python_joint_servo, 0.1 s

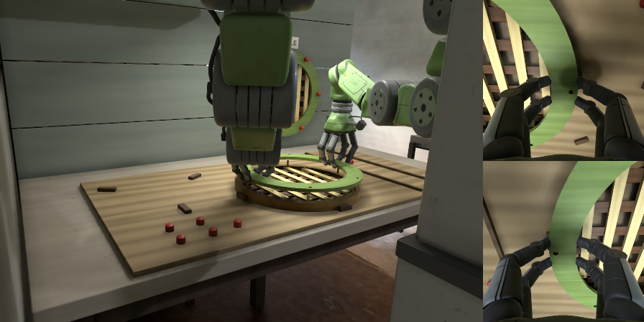R joints 25 4 71 30 131 133 16, 524 -408 74, 0 0 -100, 0 100 0, 35, tips 19 -25 146, 18 26 146, -18 26 146, -18 -25 146. L joints -34 35 11 70 114 155 59, 524 -104 75, 0 0 -100, 0 100 0, 35, tips 19 25 146, 18 -26 146, -18 -26 146, -18 25 146. Torso joints 672. Base. Camera -240 411 350, 82 -51 -25, -52 -85 3
right.servo_j([0.442, 0.074, 1.232, 0.530, 2.286, 2.323, 0.272])
right.gripper.move(0.035)
right.move_thumb(0.019, -0.025, 0.146)
right.move_index(0.018, 0.026, 0.146)
right.move_middle(-0.018, 0.026, 0.146)
right.move_ring(-0.018, -0.025, 0.146)
left.servo_j([-0.598, 0.611, 0.184, 1.220, 1.991, 2.701, 1.022])
left.gripper.move(0.035)
left.move_thumb(0.019, 0.025, 0.146)
left.move_index(0.018, -0.026, 0.146)
left.move_middle(-0.018, -0.026, 0.146)
left.move_ring(-0.018, 0.025, 0.146)
torso.move(0.672)
base.move(0.000, 0.000, 0.000)

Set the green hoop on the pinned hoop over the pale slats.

right.servo_j([0.439, 0.072, 1.235, 0.531, 2.283, 2.326, 0.273])
right.gripper.move(0.020)
right.move_thumb(0.018, -0.003, 0.137)
right.move_index(0.018, -0.006, 0.133)
right.move_middle(-0.018, -0.007, 0.133)
right.move_ring(-0.018, 0.007, 0.133)
left.servo_j([-0.596, 0.605, 0.189, 1.223, 1.984, 2.707, 1.019])
left.gripper.move(0.021)
left.move_thumb(0.018, 0.003, 0.138)
left.move_index(0.018, 0.006, 0.132)
left.move_middle(-0.018, 0.006, 0.133)
left.move_ring(-0.018, -0.006, 0.133)
